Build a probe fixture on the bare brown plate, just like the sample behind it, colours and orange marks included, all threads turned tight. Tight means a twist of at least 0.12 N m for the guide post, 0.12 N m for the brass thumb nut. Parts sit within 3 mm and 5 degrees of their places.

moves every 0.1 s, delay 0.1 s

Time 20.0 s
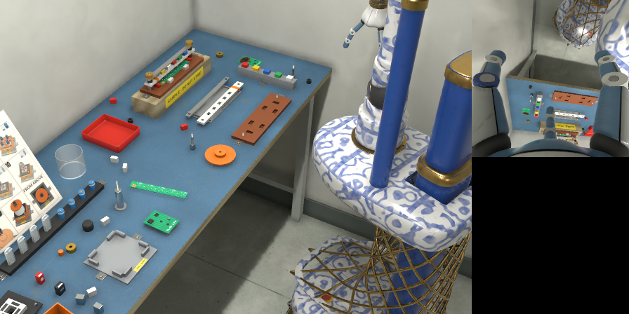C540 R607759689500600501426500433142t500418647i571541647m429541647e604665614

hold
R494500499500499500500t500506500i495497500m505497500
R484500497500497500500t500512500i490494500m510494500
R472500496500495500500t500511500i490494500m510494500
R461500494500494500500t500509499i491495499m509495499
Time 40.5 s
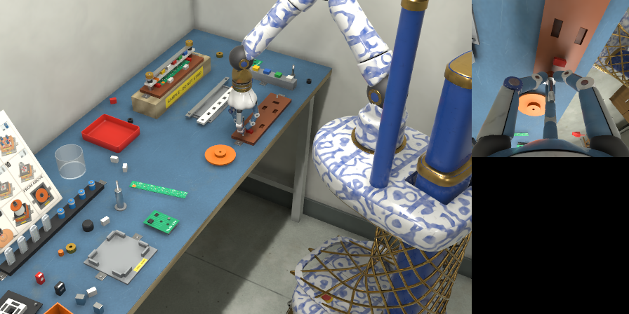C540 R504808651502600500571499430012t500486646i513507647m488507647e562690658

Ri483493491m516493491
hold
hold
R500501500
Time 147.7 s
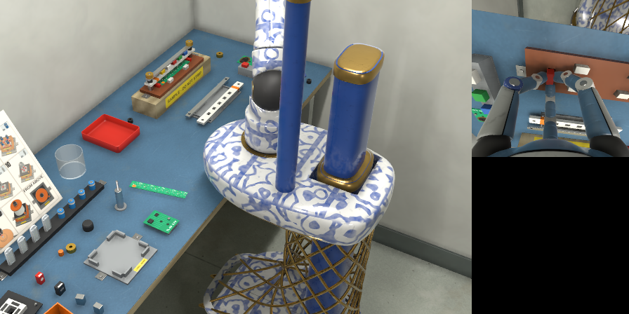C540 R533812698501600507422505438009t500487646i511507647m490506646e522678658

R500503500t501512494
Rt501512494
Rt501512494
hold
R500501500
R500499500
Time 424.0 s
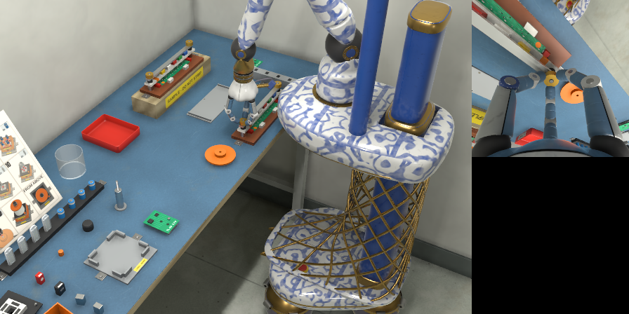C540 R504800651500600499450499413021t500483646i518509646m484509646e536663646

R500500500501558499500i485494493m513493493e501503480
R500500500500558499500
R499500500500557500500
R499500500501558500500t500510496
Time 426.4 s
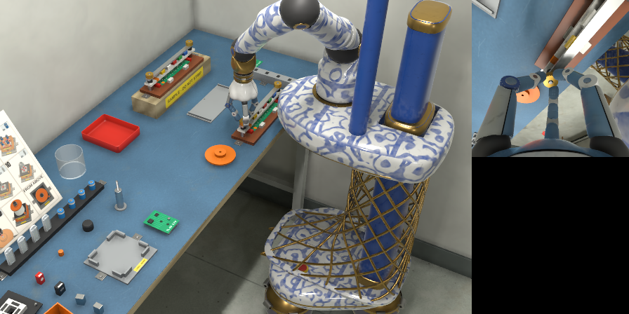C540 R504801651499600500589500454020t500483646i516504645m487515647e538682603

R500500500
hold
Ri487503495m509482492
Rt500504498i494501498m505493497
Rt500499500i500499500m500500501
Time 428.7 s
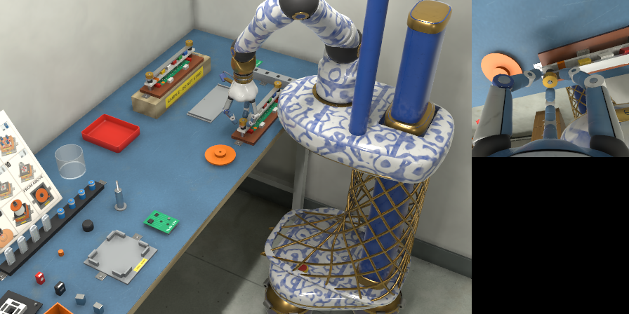C540 R504801651500600500592500539034t500475646i522512647m478513647e538677609

R500500500500476500500
hold
hold
hold
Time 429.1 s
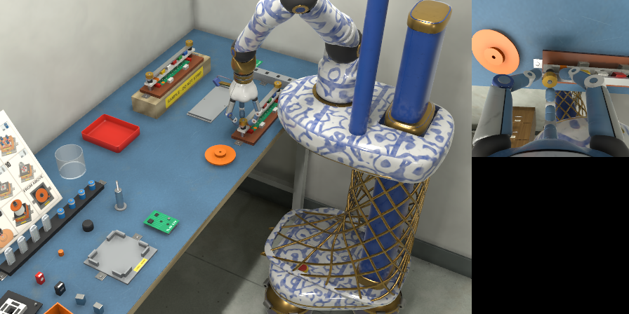C540 R504801651500600500582500557034t500475646i522512647m478513647e538675611

Ri499500500
Rt500501500i497499499m503498499
R499501500t500506498i491495496m509495496
Rt500504501i496498500m504498500
R500500500t500503501i498498501m503499501
Rt500502501i504502502m498501501
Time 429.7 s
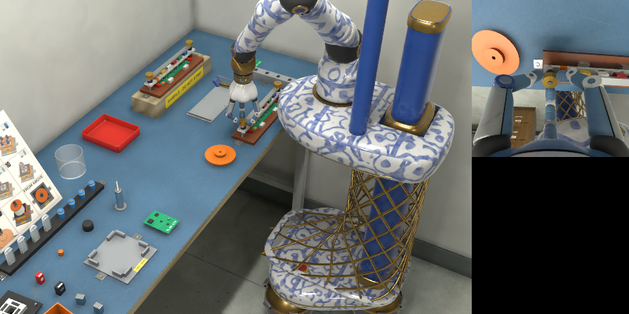C540 R504801651500600500582500557025t500479646i517510645m482511646e537675611

Rt500505500m498501500
Rt500505500
Rt500501500i499500500m501500500
Rt500506497i490494496m510494496
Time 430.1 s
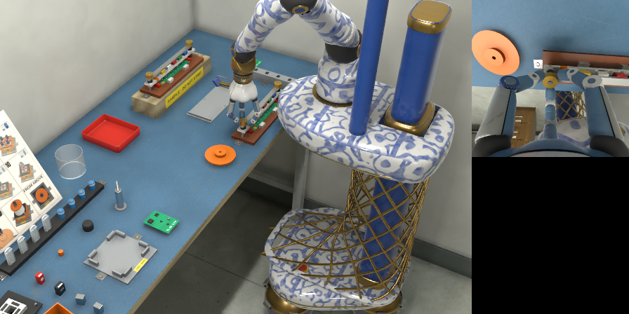C540 R504801651500600500582500557027t500482647i520511647m480512646e537675611

Rt500513493i481489491m518489491
Rt500515492i481489489m519489489
Rt500512494i487493493m515492492
R500499500500501500500
R500499500500504500500t500511495i488493494
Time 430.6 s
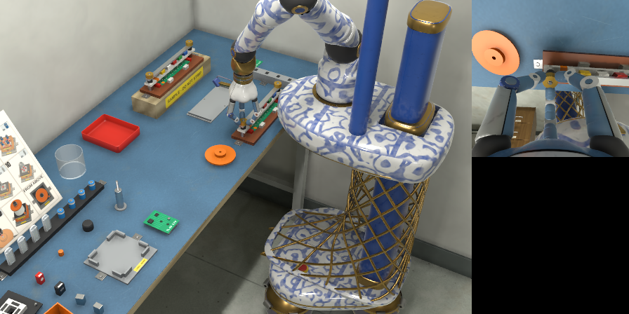C540 R504801651500600500582500557020t500483646i515509645m483510646e537676611

R500500500500510500500
R500499501500516499500
R500499501500521499500m513490493
R500500501500522500500t500512494i486494492m513489492e501507492
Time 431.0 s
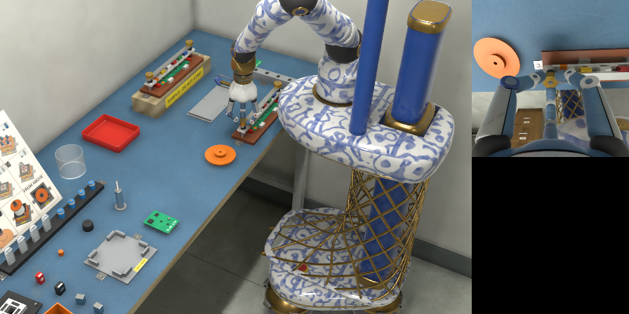C540 R504801651500600500591500542020t500483646i516507645m484512645e537677610

R500500501500521500500t500514493i483494491m515486491
R500499501500518500500t500515492i480494489m515484489
R500499501500514500500t500516491i478495488m515482488
R500499500500510500500i479496489m515480488
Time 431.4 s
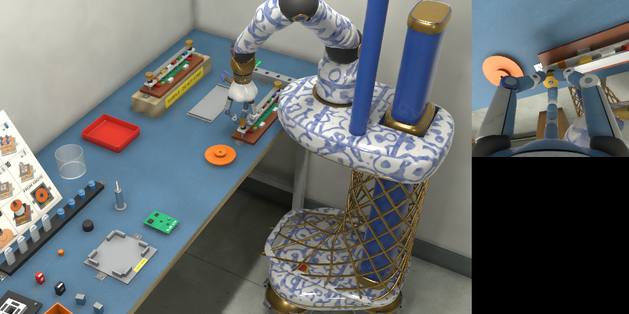C540 R504801651500600500599500515019t500483646i516504645m486514645e537679607

R500499500500507500500m515479488
R500499500500507500500i479498490m514478488
R500499500500508500500
R500499500500508500500i479500490m513476487
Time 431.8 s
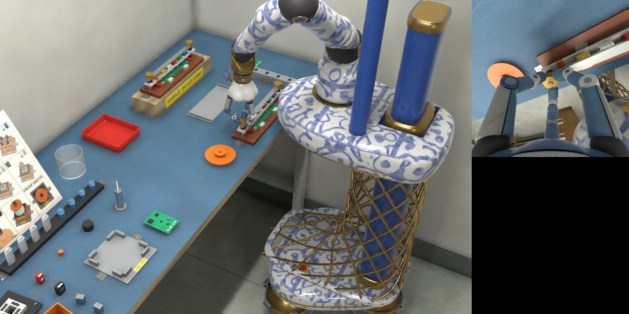C540 R504801651500600500600500504019t500484645i516504644m486514645e537679607

R500499499500508500500
R500499499500507500500i478502490m512474487
R500499499500507500500
R500499500500508500500i478503490m512473486
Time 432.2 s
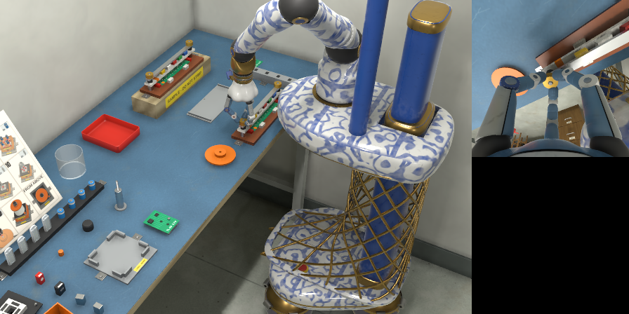C540 R504801651500600499600500494019t500484645i516504644m486514645e537680606

R500499499500508500500
R500499499500508500500
R500499499500508500500t501516492i478505490m511472486e501504494
R500499499500508500500
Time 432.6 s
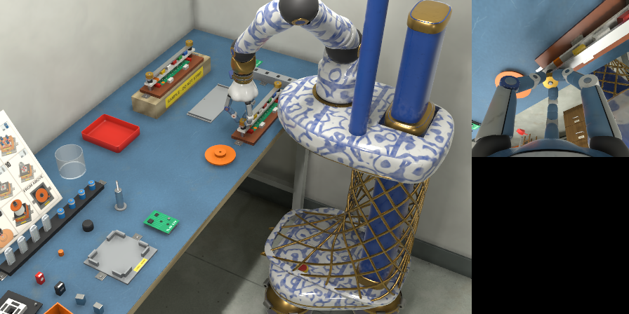C540 R504801651500600499599500485019t500484645i516504644m486514645e537680606

Rt501515492i477506490
hold
hold
R499499499t500508496i488502495m507485494
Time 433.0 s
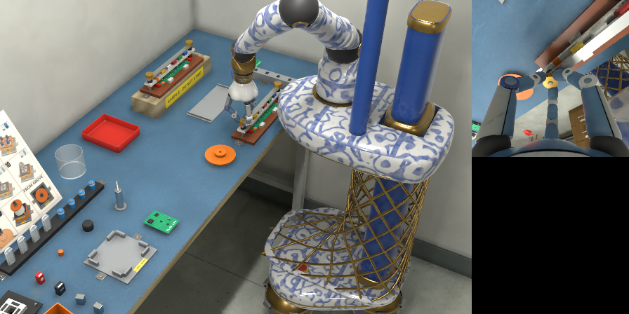C540 R504801651500600499598500479019t500484645i515504644m486514645e537681604

Rt500501500i500499500m501500500
Rt500499500i501500500m499500500
Rt500498500i501501500m498500500
Rt500498500i500502500m497499500
Rt500497500i501502500m497500500
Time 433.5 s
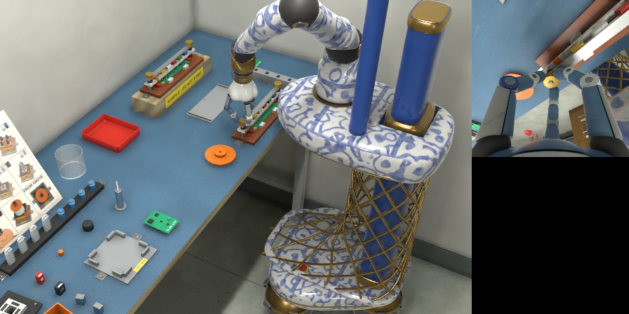C540 R504801651500600499598500478024t500482646i519504645m485516646e538681604

Rt500497500i502503500m496501500
Ri502503499m498501500
Rm500500499
Rt500498500i501502500m499498500
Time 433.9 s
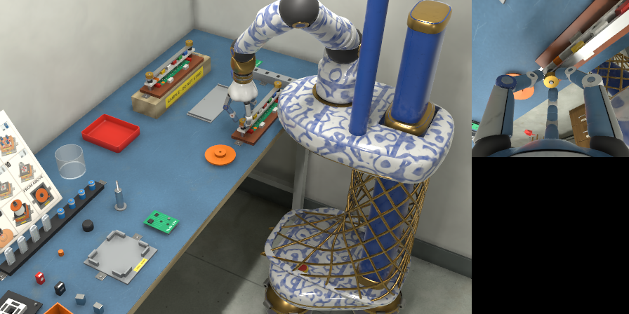C540 R504801651500600499598500478029t500479646i520507645m482517646e538681604

Rt500497501i501503502m498497501
Ri501504502m497497501
Rt500498501m497498501
hold
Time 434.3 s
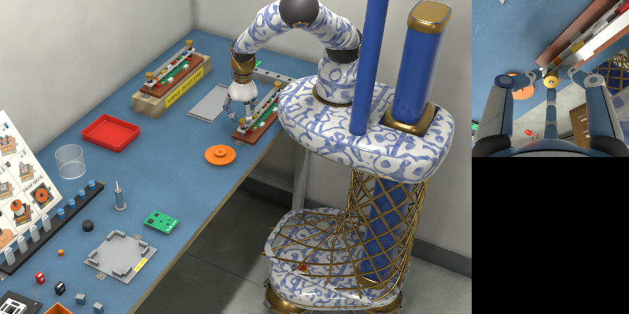C540 R504801651500600499598500478033t500475647i521512646m479513646e538681604

Rt500499500i501501500
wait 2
R500495500
R500488500
R500476500
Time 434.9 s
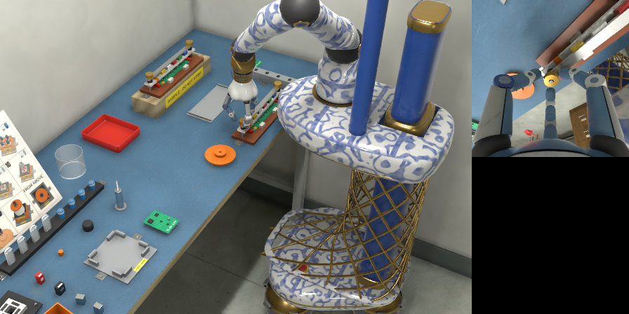C540 R504798651500600499598500478035t500475647i522512646m478513647e539680605

R499466501t500497500i502502500m497501500
R498458500t500492500i506504500m493504500
R496455500e529487498
R492457500
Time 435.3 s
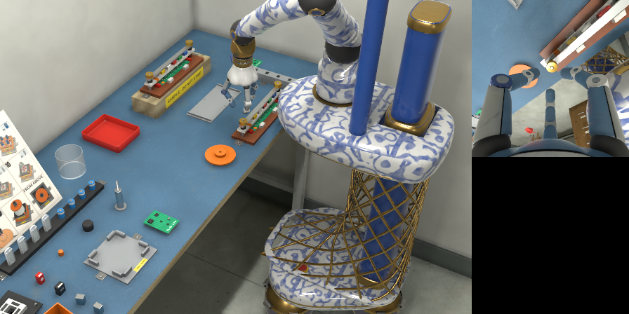C540 R503782651499600499598501478046t500469647i526515646m473516647e551672605

R488463500m498501500
R483476500
R482490500
R487498500
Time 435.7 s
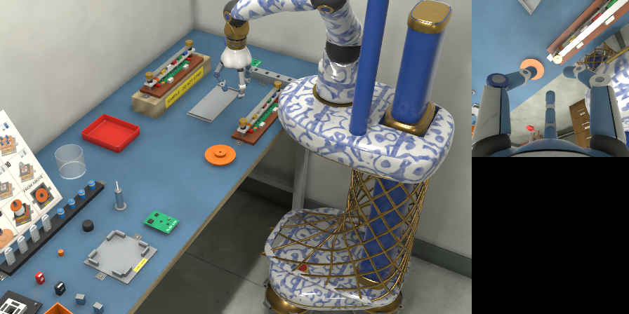C540 R497771651500600499598500478050t500467647i528516646m472517647e553672605

hold
hold
hold
hold
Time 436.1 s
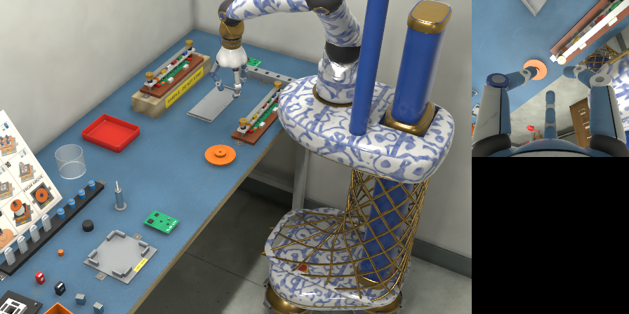C540 R496771651500600499598500478050t500467647i528516646m472517647e552672605

hold
hold
hold
hold
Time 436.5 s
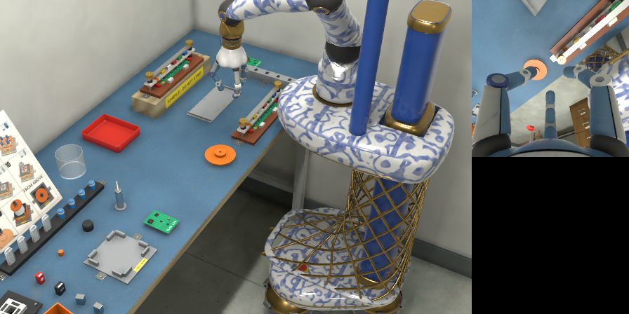C540 R496771651500600499598500478050t500467647i528516646m472517647e552672605

hold
hold
hold
hold
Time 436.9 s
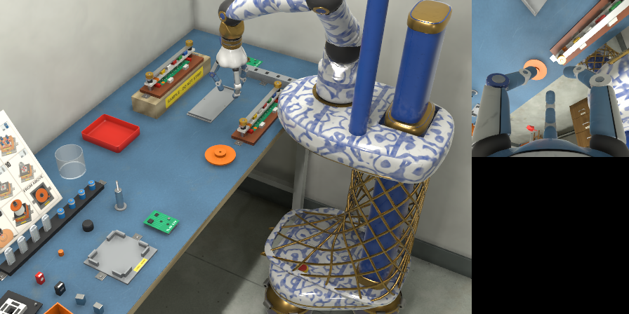C540 R496771651500600499598500478050t500467647i528516646m472517647e552672605

done
